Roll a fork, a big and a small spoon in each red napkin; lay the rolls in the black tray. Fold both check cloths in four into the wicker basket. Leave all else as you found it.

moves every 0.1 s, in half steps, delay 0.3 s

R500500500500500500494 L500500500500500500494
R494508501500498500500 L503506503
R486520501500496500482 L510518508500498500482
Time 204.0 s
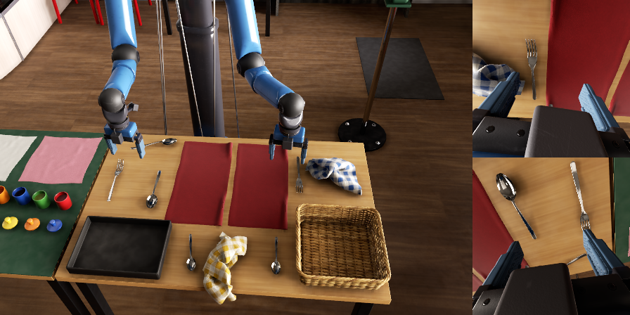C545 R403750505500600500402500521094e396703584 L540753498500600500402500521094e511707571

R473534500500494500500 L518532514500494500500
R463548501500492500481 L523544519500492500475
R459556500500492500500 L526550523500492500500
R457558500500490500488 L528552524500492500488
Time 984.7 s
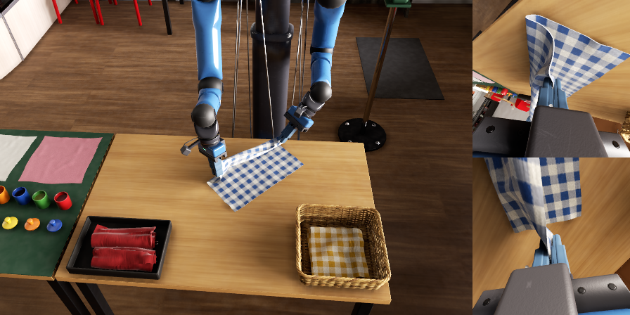C545 R480761491515597482562476426006e472734576 L538768536441576473563522425002e586729630

R476488526485500487500 L492492516
R482492521489500490500 L493494514500500498500
R488496511494500493500 L496498509
R493498504 L499500504500500500500
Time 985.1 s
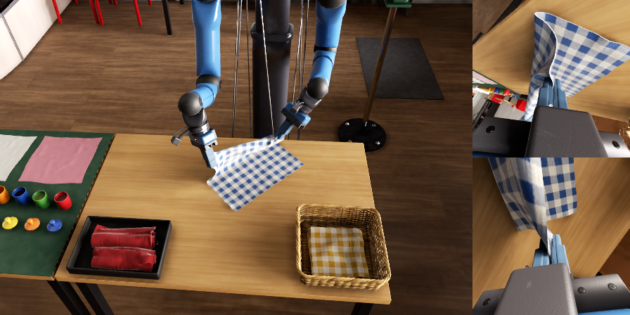C545 R475758497526591468558459430006e470737587 L535765538442577473563521425002e591728631

hold
hold
hold
hold
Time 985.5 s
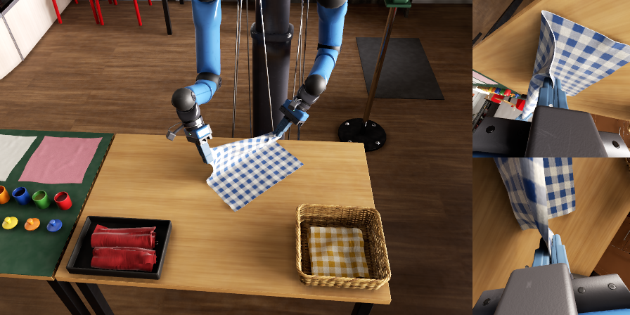C545 R473756500530588464556453432006e470738592 L534764540442576472563520425002e594727632

R501506496502500501500 L502504501
R504514493505500505500 L506506499
R509520487508500506500 L507508496502500501500
R512526483510500508500 L509510494
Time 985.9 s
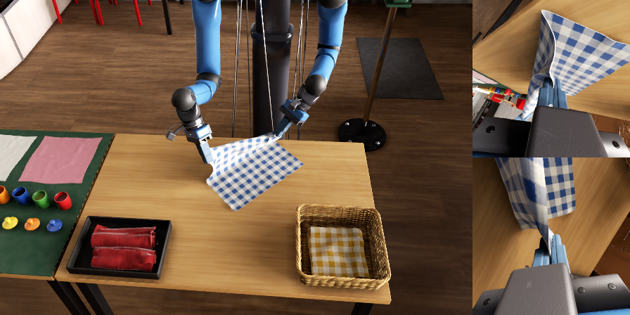C545 R473757500530588464557453432006e470738592 L534764540442576472563520425002e594727632

R514528480513502509500 L513512493502500501500
R516526482513502509500 L512512491
R516526482513500509500 L512512491502500501500
R516526482513500509500 L512512491
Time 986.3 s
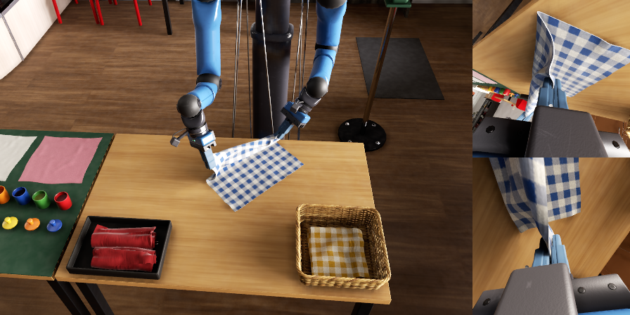C545 R476762496523593471559463428006e470737587 L536767539441576472563522425002e590727633

R516526482513500511500 L514514490502500501500
R518526481515500513500 L514514488503500503500
R518526479516500515500 L516516488503500503500
R518526479518500516500 L516518488503500503500
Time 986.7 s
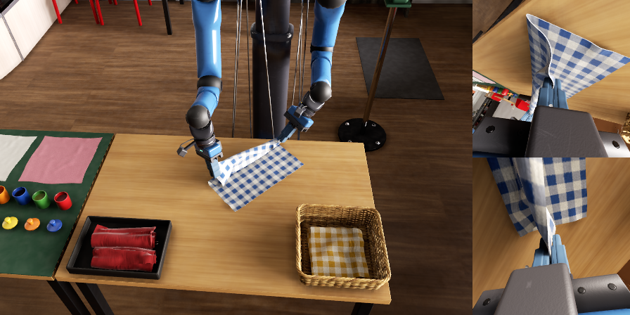C545 R479768492517596479561473426006e471736582 L538769537440576473563523425002e586728632

R518526479518500516500 L517518486505500503500
R518524479518500516500 L517518484505500503500
R518522479518500514500 L517518486503500503500
R518520481516500515500 L518516488503500503500
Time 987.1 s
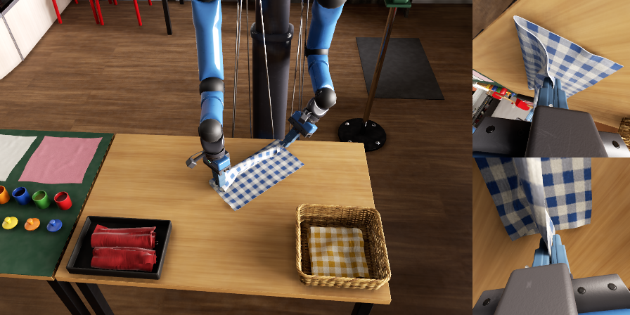C545 R483774488506600493563491423006e474732572 L542773534438574475562527426002e580730629

R518518481516500515500 L516514488505500503500
R518516481515500513500 L514514488
R516516482513500511500 L514514488502500501500
R516516482513500511500 L514514488503500503500
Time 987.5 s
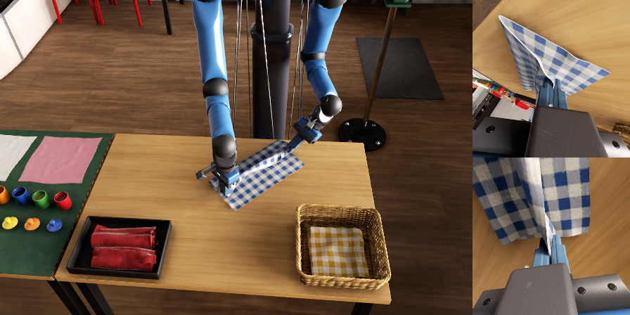C545 R487779483495600507563509423006e479726560 L545777530436573477561530427002e576732624

R515512484513500511500 L512514491
R511508487511500510500 L508512492502502501500
R508506492508500506500 L507508494
R507502494505500503500 L505504497502500500500
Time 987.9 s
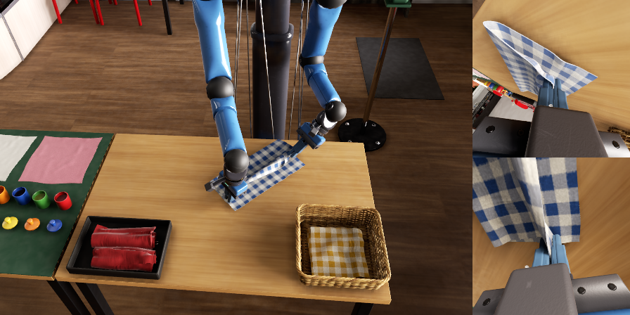C545 R491783479486597518562523425006e484717548 L548780528434572478561533428002e574734620

R503500497
R500500500500500502500
hold
hold
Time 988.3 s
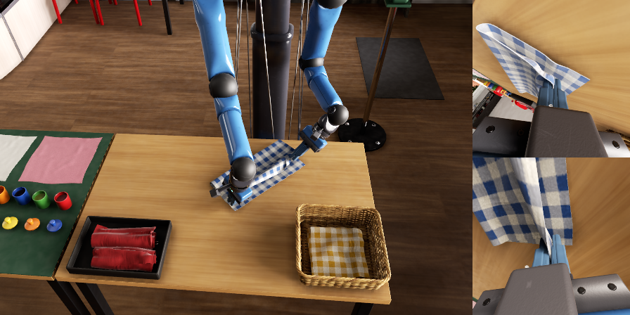C545 R492784477481595523561530427006e487707540 L549782526434572479560534428002e574734617

R495500495 L497500497
R490500492 L494500491
R489498490 L491500490
R490498492500500500505 L493498489500500500510
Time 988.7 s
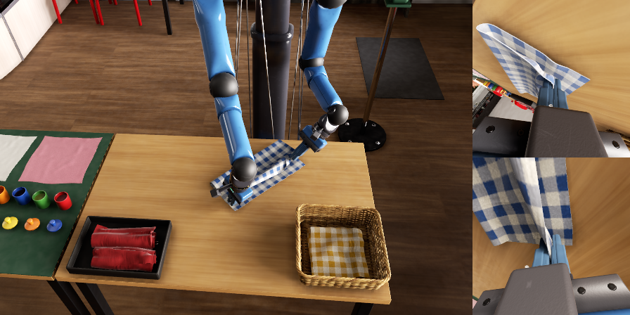C545 R492784477481595523561530427006e488707539 L549782526434572479560534428002e574735617

R495498495 L498498492
R498500499500500500517 L501500498500500500522
R500498498 L504500499
R502496500500500500514 L504496499500500500526
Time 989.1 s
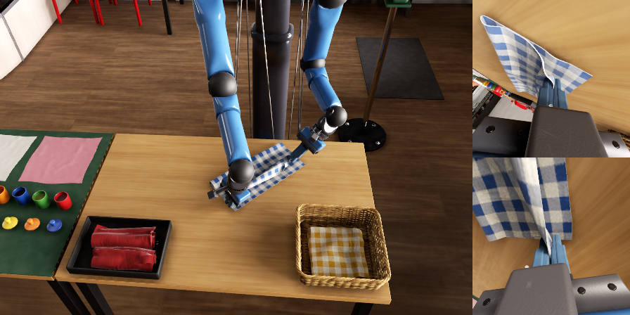C545 R490784475481595523561530427006e487704537 L547782524434572479560534428002e575735615

R504494499 L506492499
R505490497500500500503 L508488498500500500505
R506480492 L512480497
R508470492 L516470496500500500503
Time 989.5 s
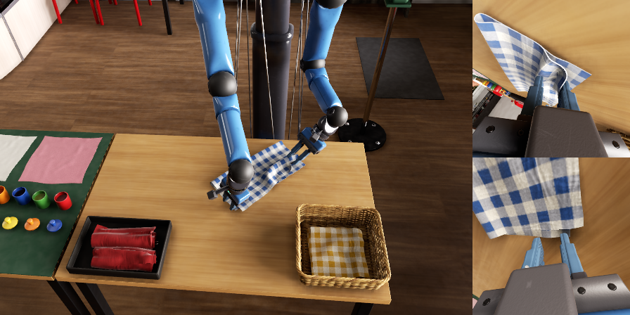C545 R490783475481595523561530426028e487703536 L548781523434572479560534428028e575735615

R508456492 L516458496
R507448494500500500506 L514448497500500500504
R501444498 L508444498
R497446503 L503446497
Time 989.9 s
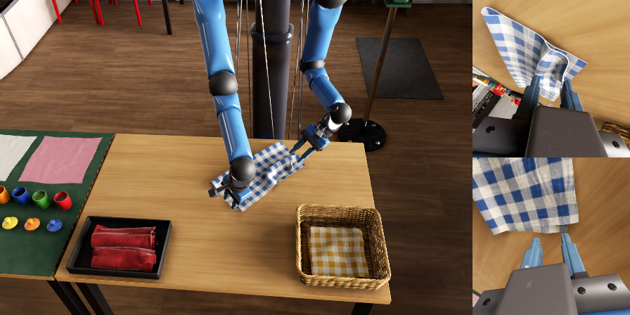C545 R492777473481595523561530426031e488703536 L552775523434572479561534428034e573736613

R495458505 L501456498
R497470503 L500470500
R499484502 L500484500
hold
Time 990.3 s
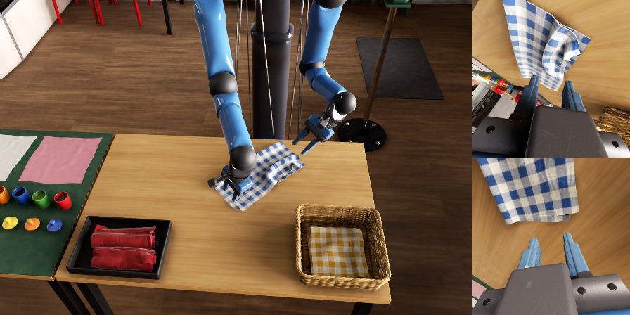C545 R492765473481595523561530426037e487706538 L553763522434572479561534428038e574736611

hold
hold
hold
hold
hold
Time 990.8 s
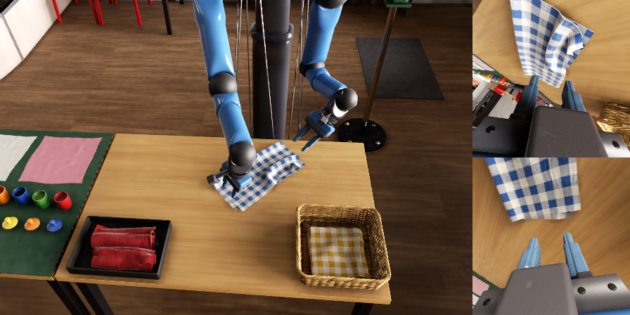C545 R492764473481595523561530426037e487706538 L553761522434572479560534428038e574737610

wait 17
R497504505498508499500 L496502501499508494500
R494508510495516497500 L492506500497516486500
R491512513491524498500 L488508501493520481500
R489514515489530498503 L486510503492526477500
R490514519489530498500 L486512503492528477500
R490512519489530498500 L486512501492528477500
